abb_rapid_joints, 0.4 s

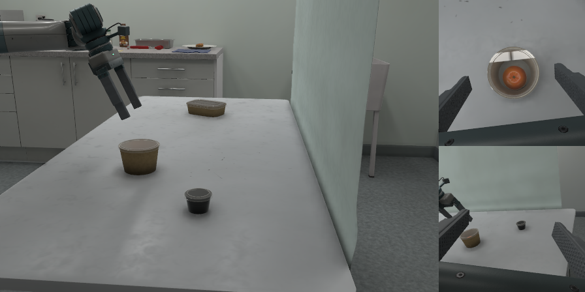R joints 34 13 -5 136 -113 78 18, 545 -31 332, 46 89 -7, 82 -45 -36, 128. L joints 79 87 -69 121 -108 91 70, 501 575 180, 32 25 -91, 62 -79 0, 128. Torso joints 598. Camera 1455 -160 435, -62 73 -29, 76 65 1
T_ROB_R: MoveAbsJ [34.1,13.0,-5.2,136.4,-112.9,77.6,17.6], vmax, fine, tool0;
T_ROB_R: g_MoveTo 128.0;
T_ROB_L: MoveAbsJ [78.5,87.3,-68.8,120.8,-108.4,90.7,69.8], vmax, fine, tool0;
T_ROB_L: g_MoveTo 128.0;
Set_torso [597.7];

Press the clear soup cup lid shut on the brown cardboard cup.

T_ROB_R: MoveAbsJ [34.0,13.0,-5.3,136.3,-112.9,77.5,17.5], vmax, fine, tool0;
T_ROB_L: MoveAbsJ [81.7,86.9,-64.8,121.9,-104.7,97.0,69.6], vmax, fine, tool0;
